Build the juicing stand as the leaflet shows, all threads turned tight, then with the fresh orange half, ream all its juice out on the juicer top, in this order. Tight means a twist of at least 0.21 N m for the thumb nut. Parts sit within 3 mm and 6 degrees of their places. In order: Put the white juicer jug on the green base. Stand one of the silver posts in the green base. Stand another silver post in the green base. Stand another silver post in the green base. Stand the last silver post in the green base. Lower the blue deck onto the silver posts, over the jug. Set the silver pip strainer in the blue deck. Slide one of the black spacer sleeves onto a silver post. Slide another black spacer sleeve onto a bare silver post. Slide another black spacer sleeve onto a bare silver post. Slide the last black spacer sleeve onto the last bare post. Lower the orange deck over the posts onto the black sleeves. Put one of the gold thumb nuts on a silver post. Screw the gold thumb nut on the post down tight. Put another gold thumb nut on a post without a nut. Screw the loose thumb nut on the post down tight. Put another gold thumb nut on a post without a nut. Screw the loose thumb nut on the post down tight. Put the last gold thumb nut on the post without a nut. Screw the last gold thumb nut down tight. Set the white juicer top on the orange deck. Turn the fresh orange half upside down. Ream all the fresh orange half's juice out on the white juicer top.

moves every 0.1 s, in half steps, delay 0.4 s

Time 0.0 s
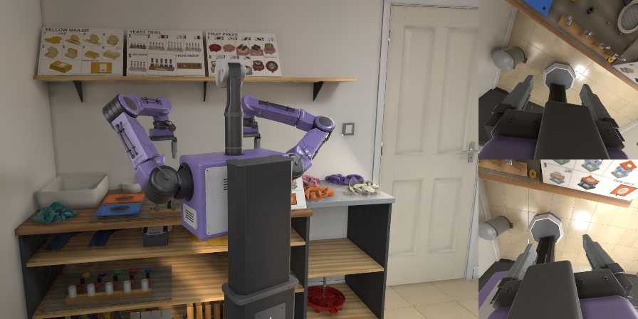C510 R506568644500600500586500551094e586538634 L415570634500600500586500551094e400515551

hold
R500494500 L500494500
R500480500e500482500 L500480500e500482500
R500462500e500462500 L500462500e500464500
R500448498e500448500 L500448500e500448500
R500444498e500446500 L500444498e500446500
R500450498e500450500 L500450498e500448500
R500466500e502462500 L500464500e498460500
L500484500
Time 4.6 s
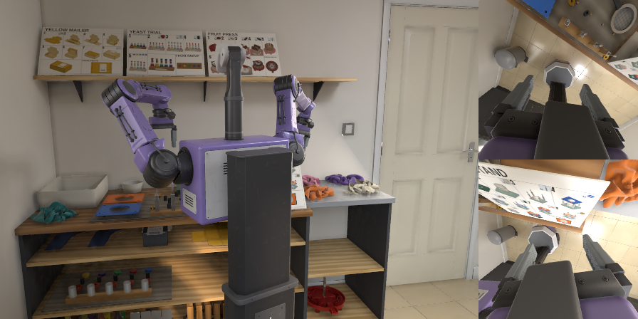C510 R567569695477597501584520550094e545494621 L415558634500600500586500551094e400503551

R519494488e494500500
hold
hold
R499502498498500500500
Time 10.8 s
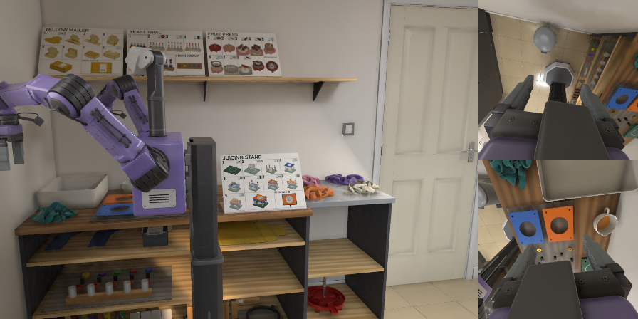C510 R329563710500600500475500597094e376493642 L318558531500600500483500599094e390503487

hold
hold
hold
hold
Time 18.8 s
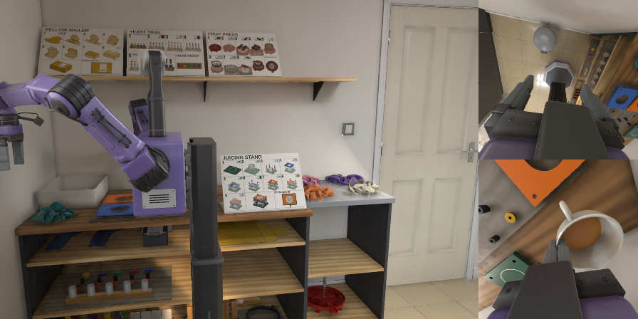C510 R359616757501600500404501527006e379518687 L318558531500600500483500599094e390503487

hold
hold
B494500500
B485500500
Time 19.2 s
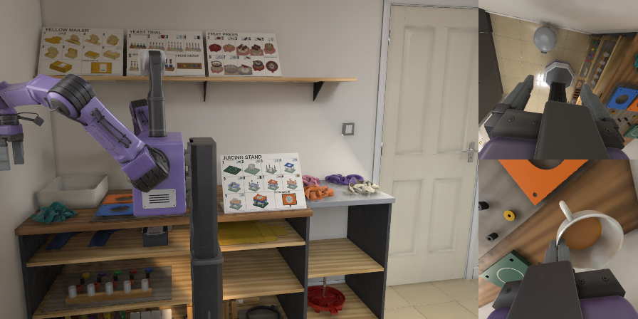C510 R359616757500600499403500526006e379518687 L318558531500600500483500599094e390503488

B473500501
B463500501
B453500501
B445500501
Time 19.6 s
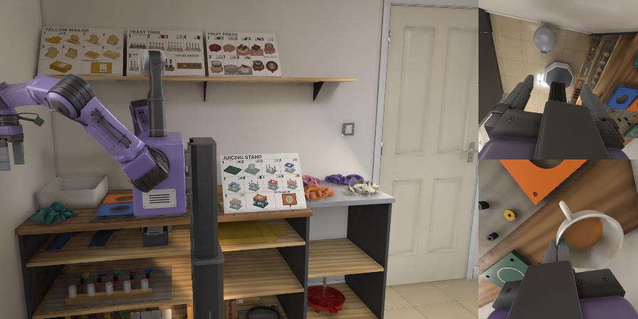C510 R360616757500600499403501526006e380518688 L318558531500600500483500599094e390503488

B439500501
B435500501
B433500501
B432500500
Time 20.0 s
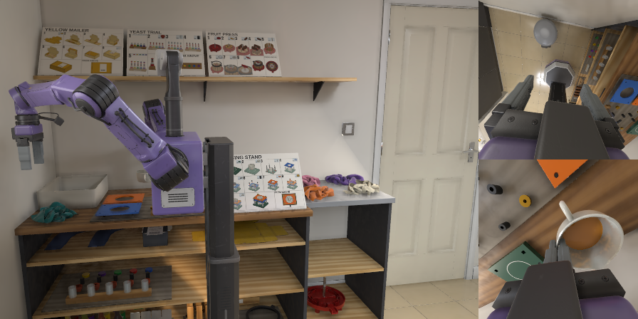C510 R378616760500600499403501526006e395518690 L336558534500600500483500599094e405503490

B433500500
B437500500
B442500500
B449500500
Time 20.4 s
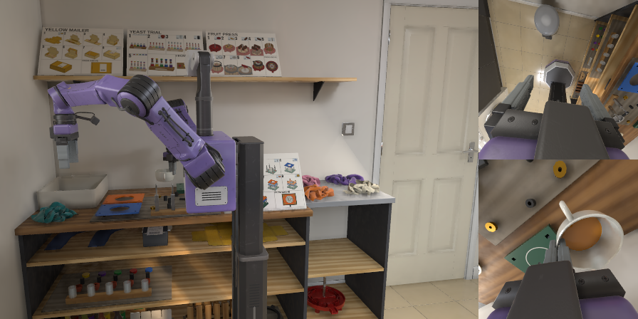C510 R405616765500600499403500526006e421518695 L363558539500600500483500599094e432503495

B458500500
B468500500
B479500500
B490500500
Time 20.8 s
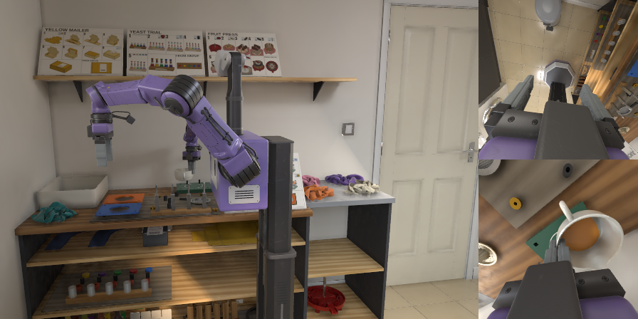C510 R428615769500600499403500526006e448518699 L387557543500600500483500599094e458503499

hold
hold
hold
hold
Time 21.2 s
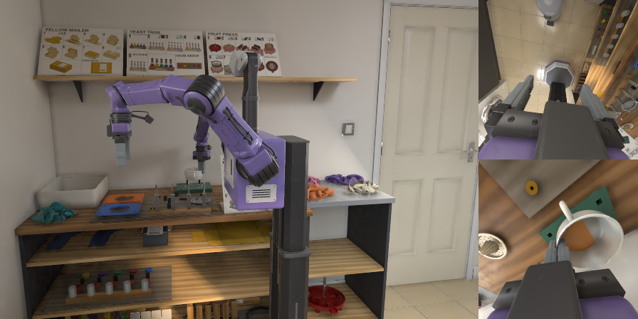C510 R443615771500600499403500526006e462518702 L402557546500600500483500599094e473503502

hold
hold
hold
hold
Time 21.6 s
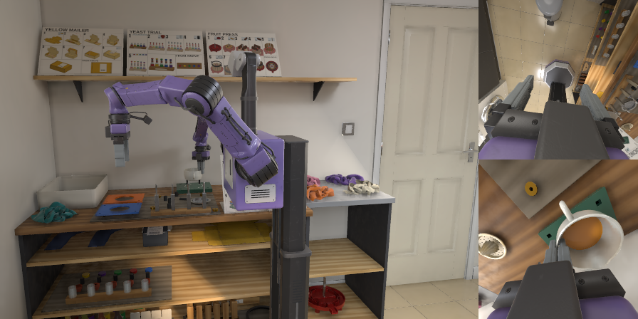C510 R442616771500600499403501526006e462518702 L401558545500600500483500599094e473503502

hold
hold
R500498522e494518509
R496498542e490536520
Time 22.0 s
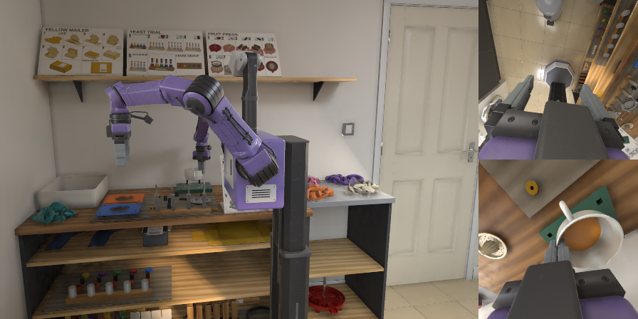C510 R443616771500600499403500526006e463518702 L401558546500600500483500599094e473503502

R493498555502500501500e493548527
R493498551
R495498535
hold
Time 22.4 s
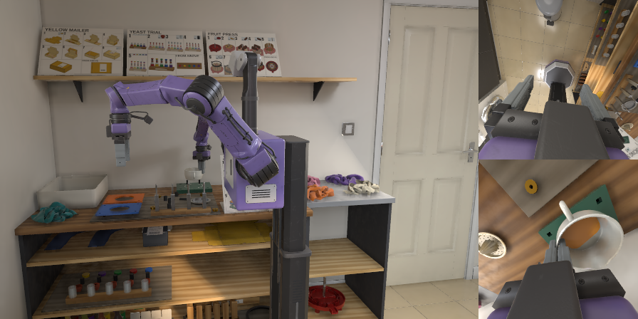C510 R443615772500600499403500526006e462519702 L401558545500600500483500599094e473503502

hold
hold
hold
hold
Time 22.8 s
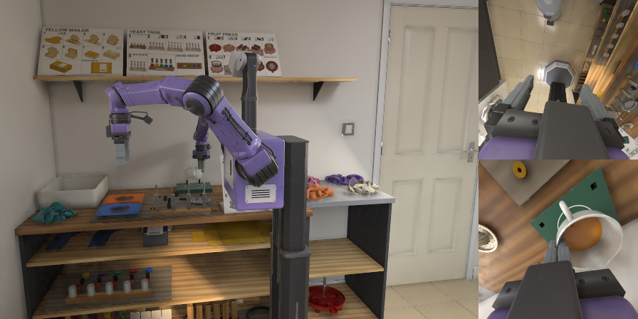C510 R441616781500600500403500526006e462527707 L401558546500600500483500599094e473503502

hold
hold
hold
hold
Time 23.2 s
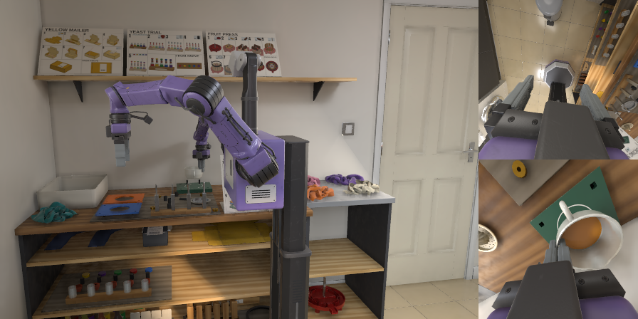C510 R441615781500600500403500526006e462527707 L401558545500600500483500599094e473503502

R498514499
R498530499
R499540497
R499540497
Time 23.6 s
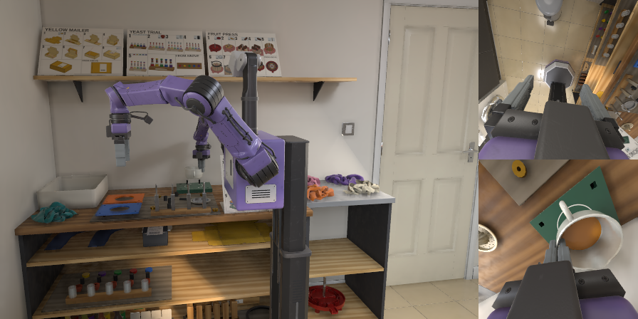C510 R441615781500600500403500526006e462527707 L401558546500600500483500599094e473503502

R501538498
R500536500
R500532500
R500526500
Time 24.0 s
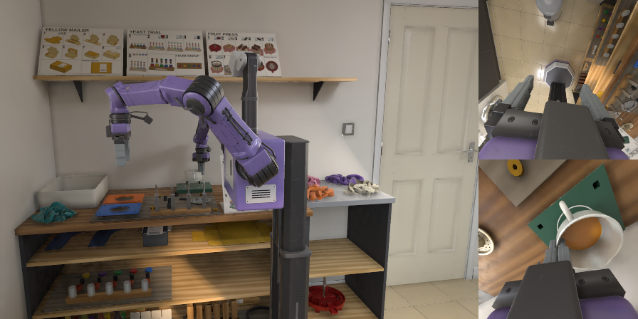C510 R441621781500600500403500526006e462529708 L401558546500600500483500599094e473503502

R501516498
hold
hold
hold
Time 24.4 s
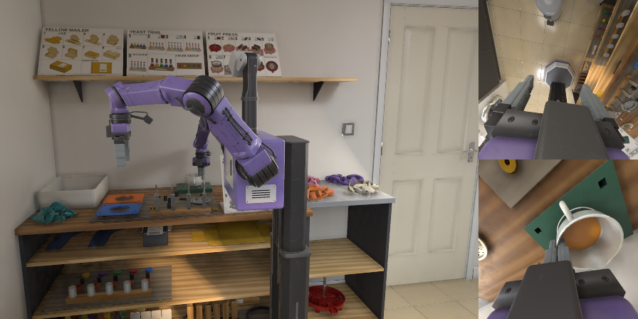C510 R441627781500600500403500526006e462533709 L401558546500600500483500599094e473503502

R500502500
R500502500500498500524
hold
hold
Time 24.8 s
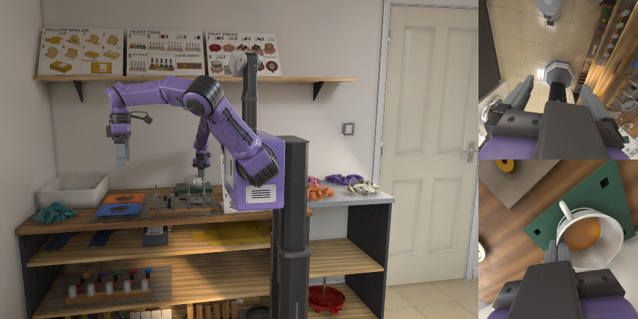C510 R441628781500600500403500526006e462534710 L401558545500600500483500599094e473503502

hold
R500496500
R500476500
R500454496
